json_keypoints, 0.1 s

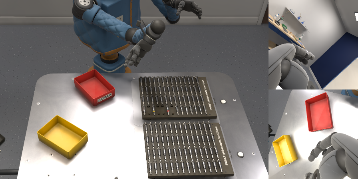R 535 -401 306, 27 -91 -32, -57 12 -81, 13, tips 17 26 123, 25 67 124, 6 44 75, -13 40 67. L 516 93 362, 66 -75 -2, -75 -65 -12, 96, tips 17 13 122, 29 -106 124, 6 -107 125, -18 -107 121. Camera 1407 -1407 1411, -46 56 -69, 75 67 4
{"right": {"points": [502.4, -291.9, 344.9, 544.1, -402.8, 320.0, 525.2, -398.9, 292.9], "thumb": [16.6, 25.7, 123.2], "index": [25.4, 67.4, 124.5], "middle": [5.6, 43.8, 74.7], "ring": [-13.1, 40.1, 66.9]}, "left": {"points": [437.4, 183.4, 364.6, 472.6, 55.3, 354.9, 559.7, 130.6, 369.2], "thumb": [16.8, 12.6, 122.0], "index": [29.1, -105.9, 123.5], "middle": [5.6, -106.9, 124.6], "ring": [-18.0, -107.0, 121.0]}}

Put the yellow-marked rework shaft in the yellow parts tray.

{"right": {"points": [525.3, -286.7, 336.8, 556.5, -398.7, 302.5, 541.7, -388.6, 273.2], "thumb": [16.5, 24.8, 123.3], "index": [25.6, 68.1, 124.5], "middle": [5.6, 43.8, 74.8], "ring": [-13.1, 40.1, 67.2]}}
